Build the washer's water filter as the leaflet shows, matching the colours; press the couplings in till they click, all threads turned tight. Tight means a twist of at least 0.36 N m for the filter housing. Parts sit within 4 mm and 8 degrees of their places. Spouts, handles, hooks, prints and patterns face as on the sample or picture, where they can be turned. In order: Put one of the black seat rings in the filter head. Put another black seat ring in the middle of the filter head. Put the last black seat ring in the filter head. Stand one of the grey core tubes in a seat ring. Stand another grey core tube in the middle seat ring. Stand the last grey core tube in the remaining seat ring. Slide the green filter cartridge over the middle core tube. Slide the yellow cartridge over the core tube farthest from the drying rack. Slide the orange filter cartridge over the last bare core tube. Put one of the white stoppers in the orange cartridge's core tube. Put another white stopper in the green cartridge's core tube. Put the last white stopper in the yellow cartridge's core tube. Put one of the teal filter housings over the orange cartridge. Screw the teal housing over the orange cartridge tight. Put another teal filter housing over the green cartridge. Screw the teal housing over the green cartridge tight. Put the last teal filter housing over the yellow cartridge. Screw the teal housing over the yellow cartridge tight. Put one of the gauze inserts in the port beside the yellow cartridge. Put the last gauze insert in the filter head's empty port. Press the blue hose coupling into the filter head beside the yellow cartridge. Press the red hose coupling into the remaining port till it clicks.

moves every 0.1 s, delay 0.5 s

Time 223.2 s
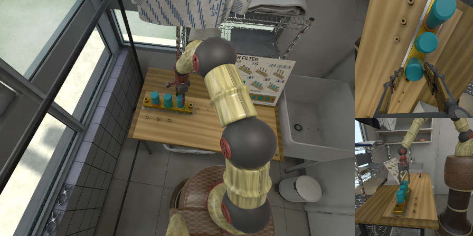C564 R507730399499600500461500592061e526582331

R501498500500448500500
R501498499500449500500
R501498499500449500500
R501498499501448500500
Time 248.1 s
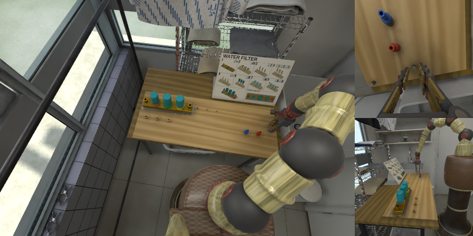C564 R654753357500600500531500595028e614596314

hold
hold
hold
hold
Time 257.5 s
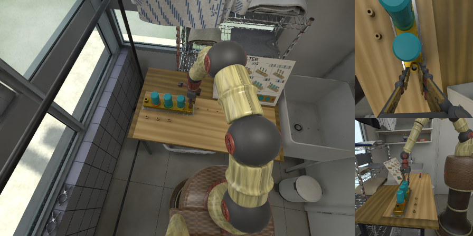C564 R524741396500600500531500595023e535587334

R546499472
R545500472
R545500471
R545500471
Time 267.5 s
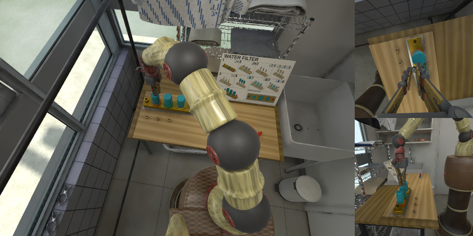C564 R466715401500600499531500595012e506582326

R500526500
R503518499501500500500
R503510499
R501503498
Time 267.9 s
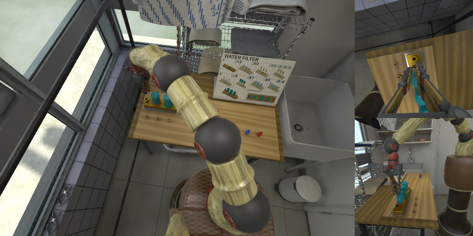C564 R450723408500600499531501595012e498598331

hold
hold
hold
hold
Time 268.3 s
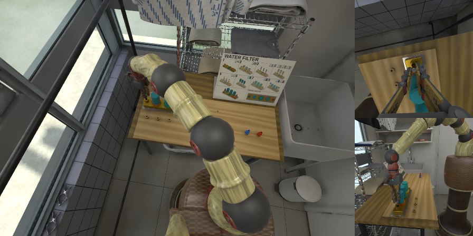C564 R449735408500600500531500595012e495607333

R502498499
R503497499
R504497498
hold
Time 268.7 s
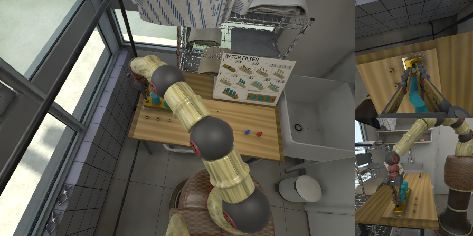C564 R448737408500600500531500595012e495608333

R501498499
hold
hold
hold
hold
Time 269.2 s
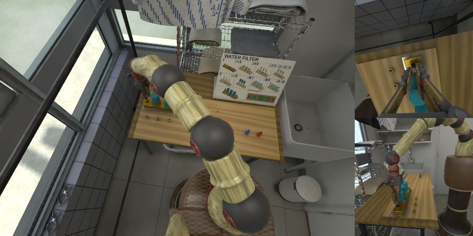C564 R449736408500600500531500595012e496608333

hold
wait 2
R500500498
R498502498
R497504498
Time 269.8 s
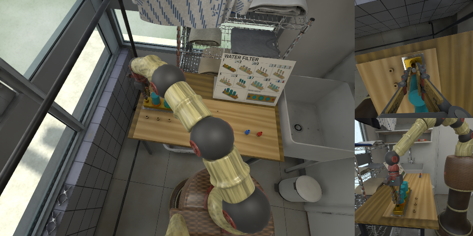C564 R449737408500600500531500595012e495608333

R498503499
R499502499
R500500499
R501500498
R502500498
hold
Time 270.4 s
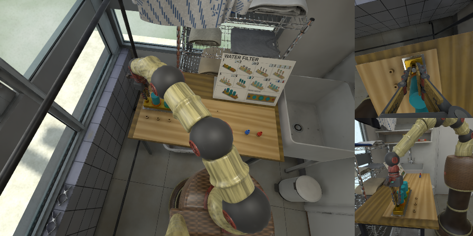C564 R448738408500600500531500595012e495610333

hold
R501498499
R501499499
hold
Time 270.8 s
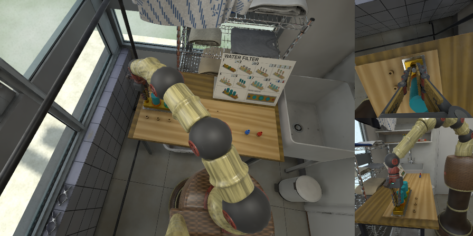C564 R448740408500600500531500595012e494611333

R501499499
hold
hold
hold
R501499498
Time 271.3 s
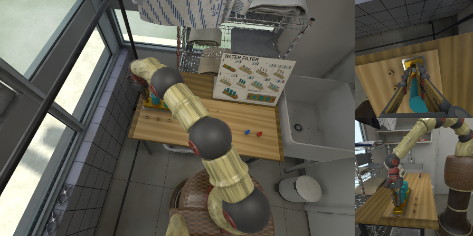C564 R448740408500600500531500595012e494611333

R501501498
R501502498
R501502498500500500511
R501501499
R502500499
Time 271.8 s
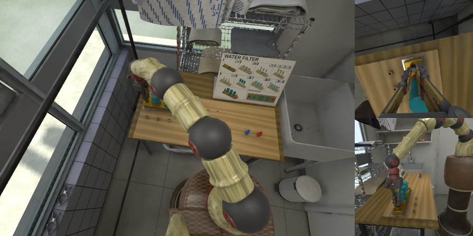C564 R448740408500600500531500595012e494612333

R502499499
R501498498
hold
hold
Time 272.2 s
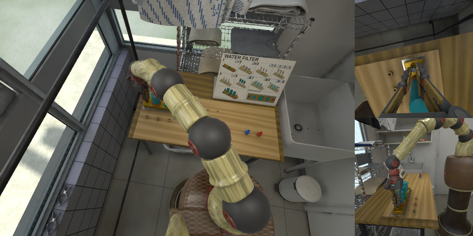C564 R448742408500600500531500595012e494613334

hold
hold
R501492499501500500505
R501485499
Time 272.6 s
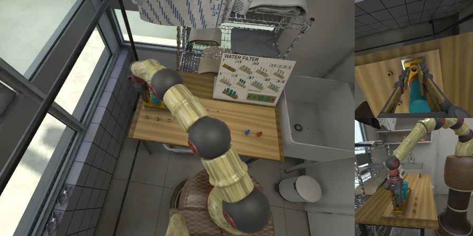C564 R448743408500600500531500595023e494613334

R502472499
R504462498
R508454497
R515455494
R524461491499500500500
R532469488
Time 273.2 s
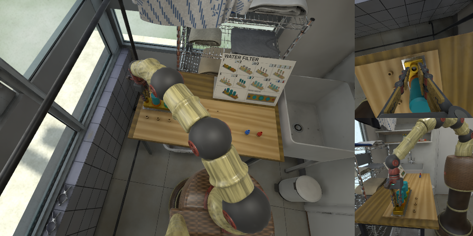C564 R448740408500600501531499595023e494611333

R541478485
R548485483
R551493481
R552498482
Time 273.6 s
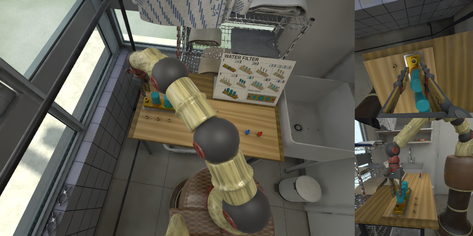C564 R451723407500600502531499595028e498596330

R553503481
R553505481
R553505481
R552504482
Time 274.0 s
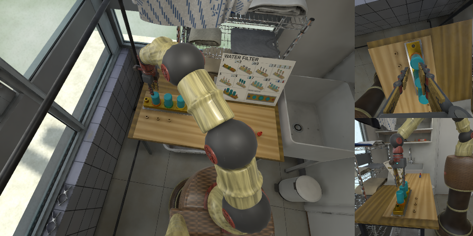C564 R467713401499600501531499595028e508581325

R552505481
R552505481
R553505481
R553505482
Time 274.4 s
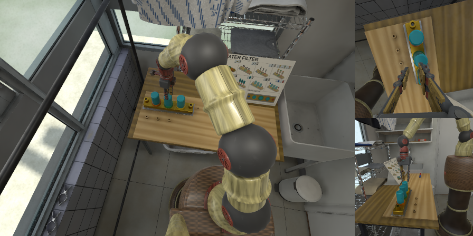C564 R490715394499600501531499595028e519572323

R552505481
R552505481
R552505482
R552505482
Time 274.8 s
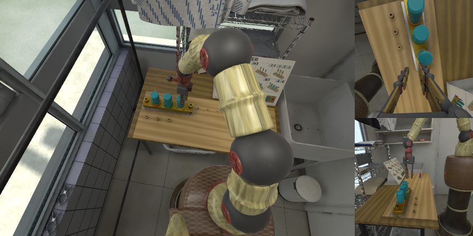C564 R512718386499600501531500595028e530568320

R553505482
R553505481
R552504482
R552505482
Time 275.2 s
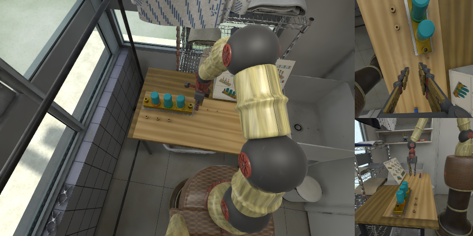C564 R535721379499600501531500595028e542565319

R552506482
R552506482
R552506482
R552507482
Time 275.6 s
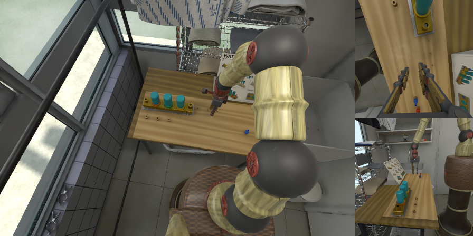C564 R557723371499600501531500595028e554564317

R552510482
R550513483
R545517485
R538521486
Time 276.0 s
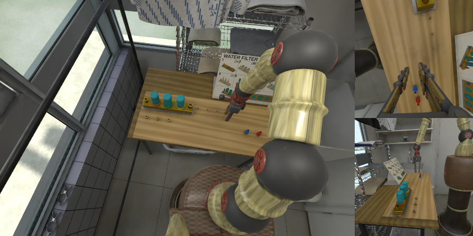C564 R580726364499600501531500595028e567565315

R526523491
R515522495
R506516498500500499500
R500510499
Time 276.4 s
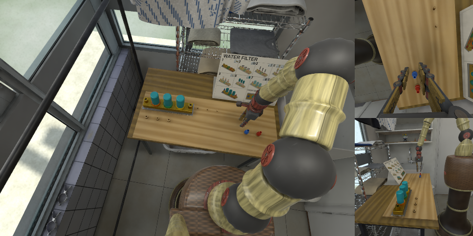C564 R602731356499600501531500595028e582569313

R499503499
R499500498
hold
hold
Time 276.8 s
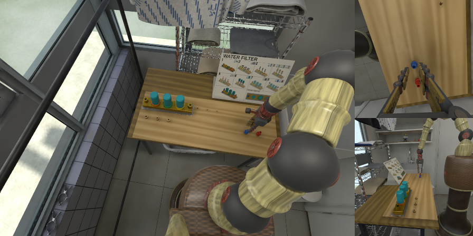C564 R614742352499600500531500595028e591578315

hold
hold
R498498500
R496499500
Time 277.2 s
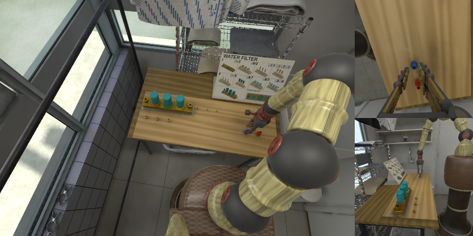C564 R615745352500600500531500595028e592580315

hold
hold
hold
R499501499
R499505499
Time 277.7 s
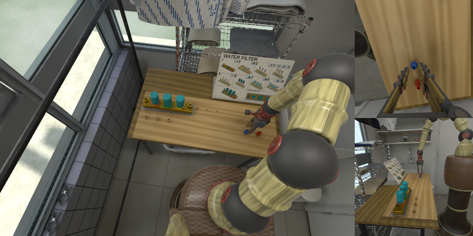C564 R615745352500600500531500595028e592580316

R498510499
R499513499
R499512499
R499508499500500500472
R499503499
